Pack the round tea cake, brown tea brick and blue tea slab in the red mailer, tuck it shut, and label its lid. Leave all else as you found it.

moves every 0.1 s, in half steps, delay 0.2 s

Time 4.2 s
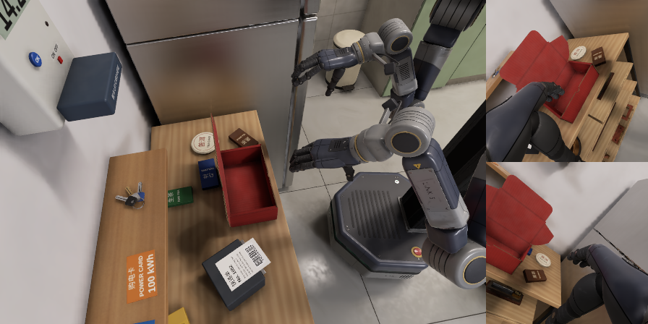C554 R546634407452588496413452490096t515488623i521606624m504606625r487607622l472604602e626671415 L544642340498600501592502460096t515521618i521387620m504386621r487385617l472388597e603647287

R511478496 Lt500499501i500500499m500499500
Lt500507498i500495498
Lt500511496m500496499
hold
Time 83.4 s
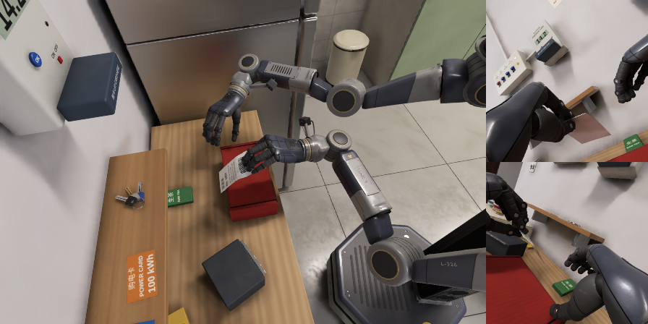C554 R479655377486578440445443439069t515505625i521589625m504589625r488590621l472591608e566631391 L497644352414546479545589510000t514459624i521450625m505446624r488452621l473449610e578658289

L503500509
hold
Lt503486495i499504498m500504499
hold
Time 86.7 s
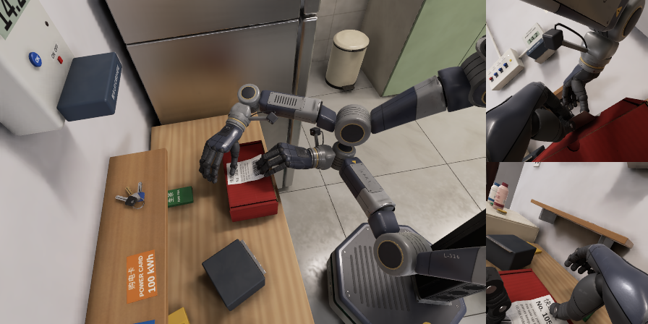C554 R478661351485579440445443439068t516506625i521589625m504589625r488590621l472591608e570644377 L506664360413546484546589508000t515459624i521449626m504447624r488452621l473449610e583660293

Rt499496499e508502528
R505506497e508502524 Lt503490496i500503498
R512506500e512510514 L502496498t501496499i500501500m500501499
R520506501t499495500 L502494498t500501500i500499500m500499500r500499500l500499500
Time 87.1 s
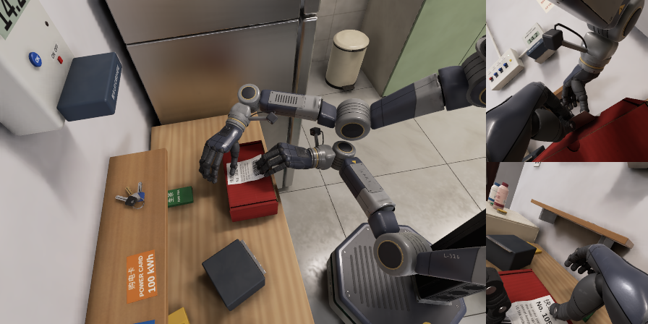C554 R478661350485579440445443439068t516506624i521589625m504589625r488590621l472591608e571645383 L506664360413546484546589508000t515459624i521449626m504447624r488452621l473449610e583660293

R526506502 Lt500502500i500497501m500497500r500497500l500497500
R528506501t500493500 Lt500503500i500495501m500496500r500496500l500496500
R528506501t501491500 Lt500504500m500495501r500495500l500495500
R526508502 Lt500509500i500488501m500491501r500490500l500489500
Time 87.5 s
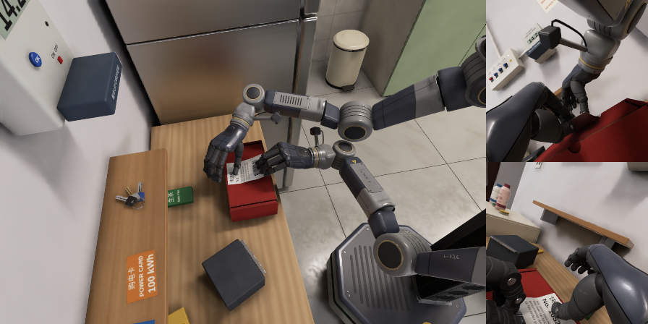C554 R482662351485578440445443439066t514508624i521589625m504589625r488590621l472591608e575649384 L506663360413546484546589508000t515462625i521449626m504446624r488451621l473448610e583660293

R518508501t502490500 Lt500510499i500487501m500494501l500492500
Rt502489499 L502498498t500504499i500493499m500500501r500495501l500495500
Rt502488499 L508496499t500505499i500494498m500498500r500494501l500495500
Rt502488499 L516494501r500495500
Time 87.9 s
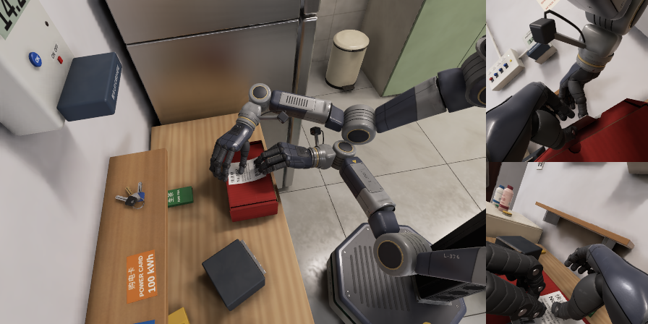C554 R486662352485578440445443439066t514508625i521589625m504589625r488590621l472591608e578652384 L506663360413546484546589508018t515471624i520439628m504438625r488441621l473438610e583660293

Rt501488499 L518494501l500496500
Rt499490499 L516494503
Rt497492499 L510496502
Rt495493499 Lt500499500
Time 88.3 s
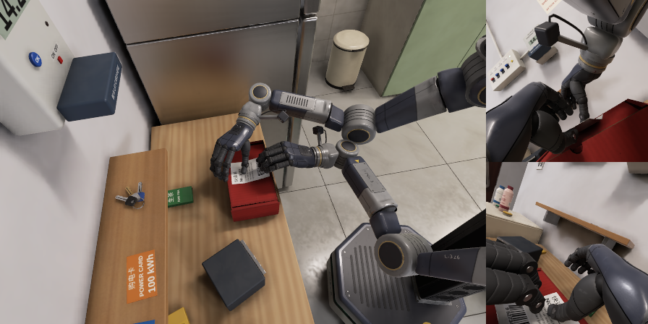C554 R486662352485578440445443439072t519502624i521589625m504589625r488590621l472591608e578652384 L508663360413546484546589508024t515475624i520435626m504436625r488436621l473434610e584661293

L506498501t501498500
Rt494494499 Lr500499500
Rt493495499 L506498501500502500500t501499500i501499499m500498500r500497500l499498500
Rt492495499 L508498501498510502500
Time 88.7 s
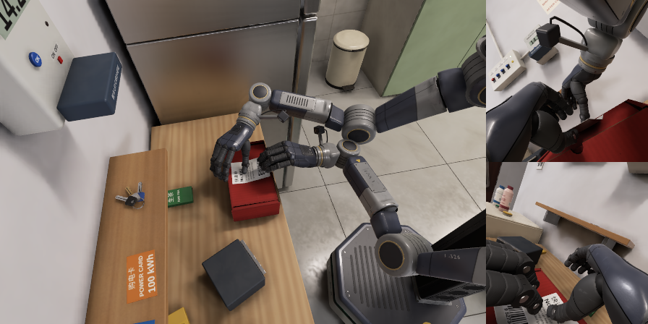C554 R486661352486578440445443439072t519502624i521589625m504589625r488590621l472591608e578652384 L509663360413546484545589508024t515474624i520435626m504436625r488436621l473433610e584661293

Rt492496499 L511500498495518503500t500499500i500499500
Rt491496499 L513500496495524505500e500520451
L514498498493526507500
Rt491496499 L518496499493526507500
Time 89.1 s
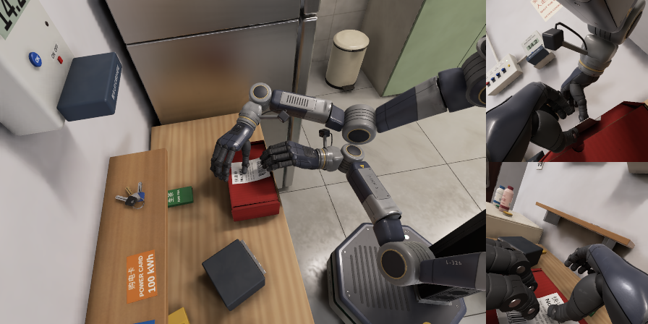C554 R486662352486578440445443439071t518503624i521589625m504589625r488590621l472591608e578652384 L511662361410544494544590500024t516473624i521434625m504434625r488433621l472431610e585664286

Rt491496499 L522496500495526505500
Rt490497499 L525496498497526508500
L525494498497526508500
Rt490497498 L522494500497524506500
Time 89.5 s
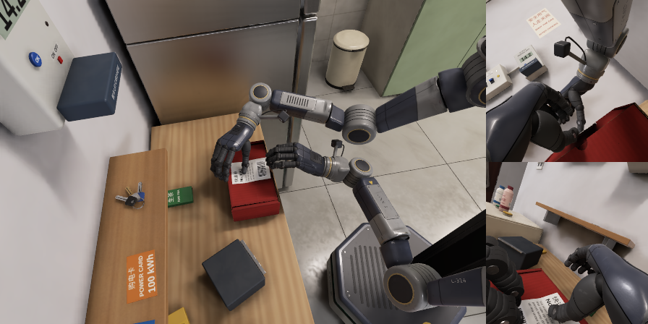C554 R486662352486578440445443439071t517503624i521589625m504589625r488590621l472591608e578652384 L515661361409540508539591489024t516473624i521434626m504434625r488433621l472431610e587668278

L518496499497520506500
L511498498
Rt493496499
Rt494497500 L502498500500502500500
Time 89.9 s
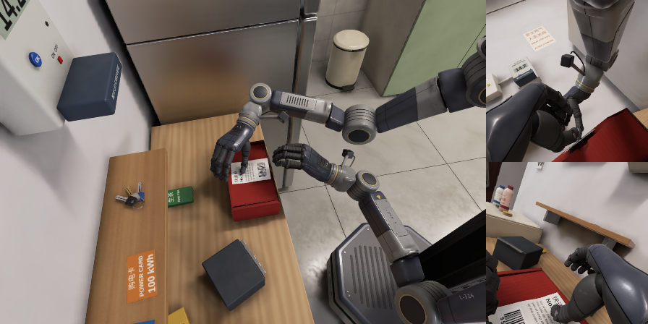C554 R486662351486579440445443439070t513504624i521589625m504589625r488590621l472591608e578652384 L519660362409536522532593481024t515473624i521434626m504434625r488433621l472431610e592671268

hold
Rt495497499
hold
Rt496497499
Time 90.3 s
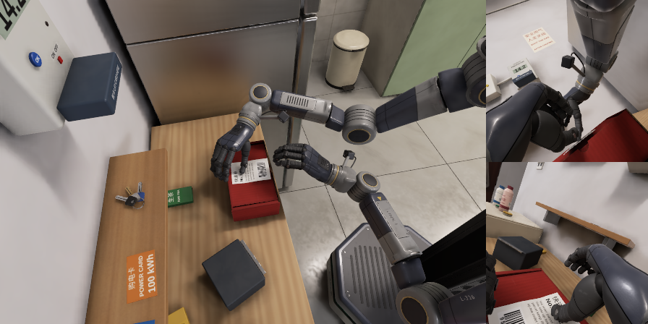C554 R486662351486578440445443439069t513505624i521589625m504589625r488590621l472591608e578653384 L519660362410536523532593480024t515473624i521434626m504434625r488433621l472431610e592671268

L498500500
Rt497497500
L498500500
Rt498497500
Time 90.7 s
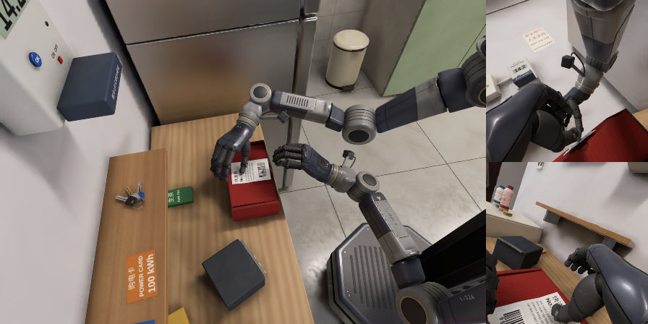C554 R486662352486578440445443439069t513505624i521589625m504589625r488590621l472591608e578653384 L519660362410536523532593480024t515473624i521434626m504434625r488433621l472431610e592671268

hold
Rt499497500
R496506497 L509496485500498498500t500502500i500497500m500497500r500498500l500498500
R488504498 L523488461501496492500
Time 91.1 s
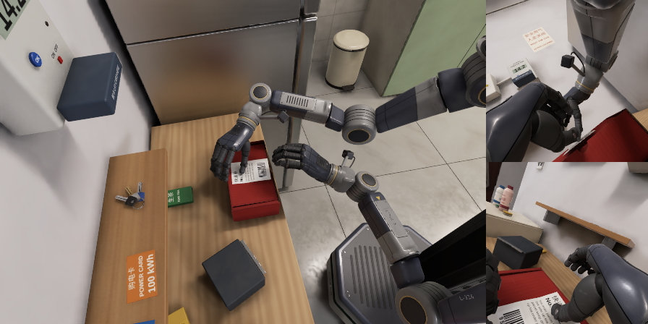C554 R486662352486579440445443439068t513506624i521589625m504589625r488590621l472591608e578653384 L519660362410536523532593480024t515473624i521434626m504434625r488433621l472431610e592671268

R482504497t498497500 L534480439500492486500t500506500i500494500m500494500r500495500l500494500
R480504497 L538476427501490482500
R480502497 L536474419501488480500t500508500i500493500m500493500r500493500l500492499
R480502497t496497500 L532474414503486480500t500508500i500493500m500493500r500492500l500493499
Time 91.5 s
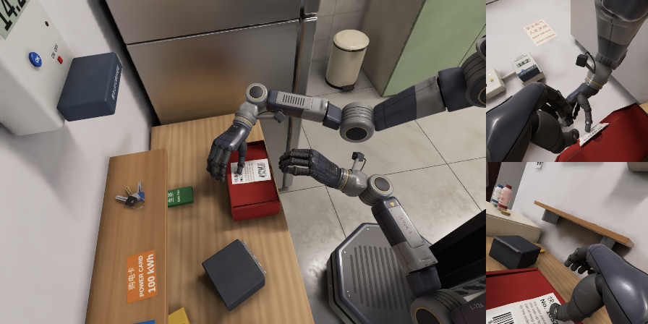C554 R483662352486578440445443439069t516505624i521589625m504589625r488590621l472591608e576650385 L524658352412543519540590482032t515476624i521430626m504430625r488429621l472427610e600674264

R492502499 L531476412503484480500t500507500i500493500m500493500l500493500
R514504502502502502500t496497500 L529476410503482480500t500510500i500490500m500490500r500490500l501493501
R530504505501504504500 L526478419503484482500t500506500i500494500m500494500r500494500l500495500
R536504504501504504500 L523482433502486486500t500510500i500491500m500491500r500491500l500492499
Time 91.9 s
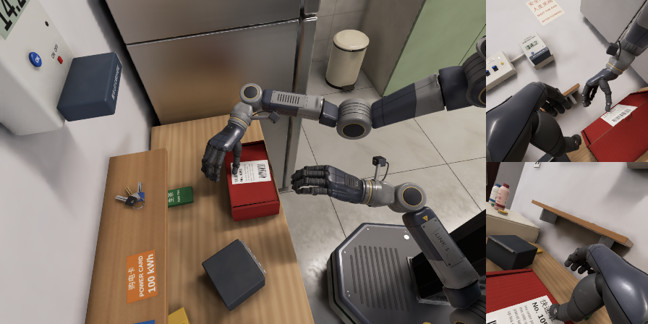C554 R480662351486579440445443439069t515505624i521589625m504589625r488590621l472591608e573646385 L532653333418557511556582489049t515485624i521421626m504421625r488421621l472418609e621677261

R536504504502504502500t500495500 L515488456502490490500
R534504504502504500500t501494500 L507496481t500505500
R534504504502504500500t502494500
R534504504502504502500
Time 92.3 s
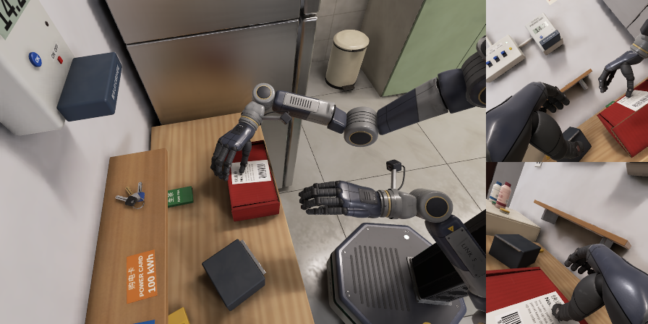C554 R487662352481579442444443440068t512506624i521589625m504589625r488590621l472591608e580654384 L536650320424564506564577496069t515495624i521412626m504412625r488411621l472409609e633676261

R534504504t503494499
R536504504500504500500
R536504504502504502500t503494499
R534504504502504502500
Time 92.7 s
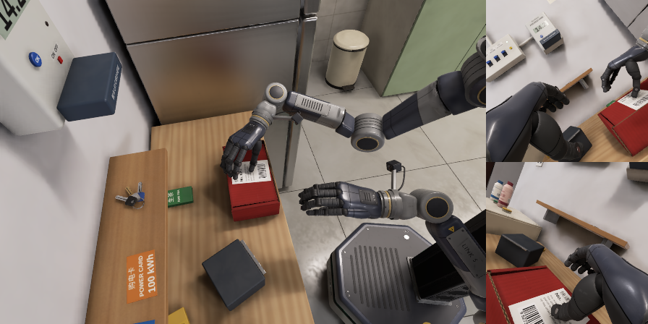C554 R494662353478579443443442442069t514505624i521589625m504589625r488590621l472591608e588662383 L536650320424564506564577496070t515496624i521411626m504411625r488411621l472409608e634676261

R534504504
R534502506502502500500
R525492506502502502500t501493500i500503500m500502500r500502500l500502499
R511472508500502500500t501494500
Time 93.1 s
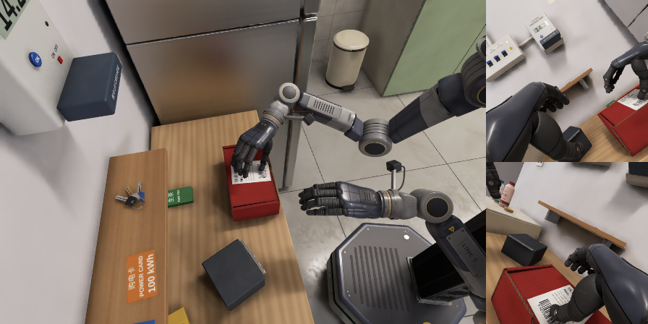C554 R501662355475580445442442442071t516503624i521589625m504589625r488590621l472591608e594666382 L536650320424564506564577496070t515496624i521411626m504411625r488411621l472409608e634676261

R500458522502504500500t500498500m500503500r500502500
R499458544504506501500t499503500
R502462561506508503500m500501500
R504464572508512503500
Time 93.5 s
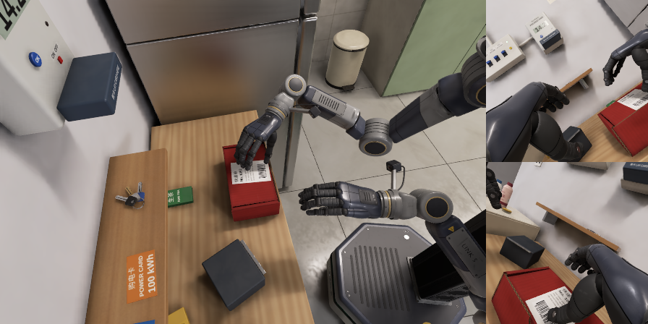C554 R502656358474580447441443443078t516498624i521592625m504591625r488592621l473590609e594666383 L536650320424564506564577496070t515496624i521411626m504411625r488411621l472409608e634676261

R506468576510512502500
R506468576510512502500
R503470569510512502500
R502474559508510501500
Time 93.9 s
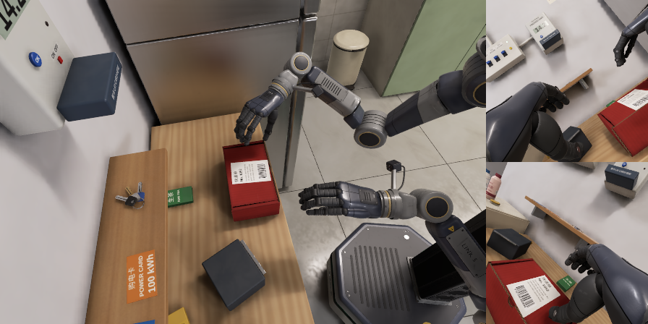C554 R502648377467583455437445445076t515501624i521592625m504592625r488592621l473590609e591662390 L536650320424564506564577496070t515496624i521411626m504411625r488411621l472409608e634676261

R504482539504506501500
R504492515
hold
hold
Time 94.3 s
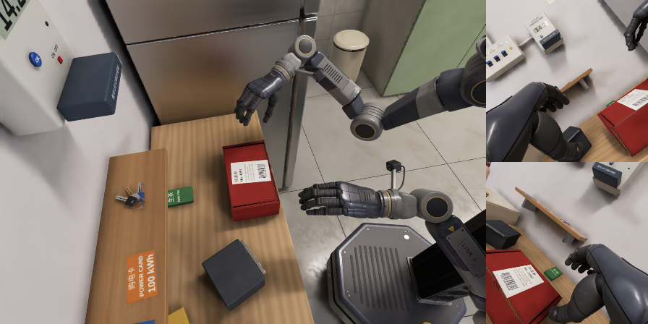C554 R502644386465584460435447446076t515501624i521592625m504592625r488592621l473590609e590660393 L536650321424564506564577496070t515496624i521411626m504411625r488411621l472409608e634676261

hold
hold
R500500500 L504498499
R498500500
R500498498
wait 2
